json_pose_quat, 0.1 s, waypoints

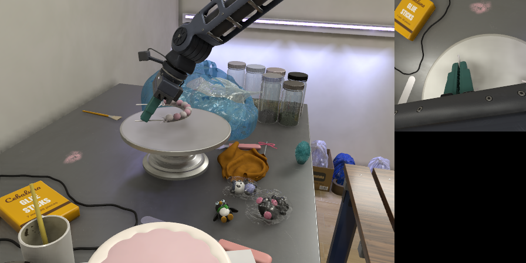R 163 816 169, -21 49 -85, 92 39 0, 2. Camera -615 480 510, 88 22 -42, 26 -97 3
{"arm": {"position": [0.163, 0.816, 0.169], "rotation": [0.229, -0.530, -0.802, -0.153], "gripper": 0.002}}

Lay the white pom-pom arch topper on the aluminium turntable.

{"arm": {"position": [0.163, 0.816, 0.137], "gripper": 0.000}}
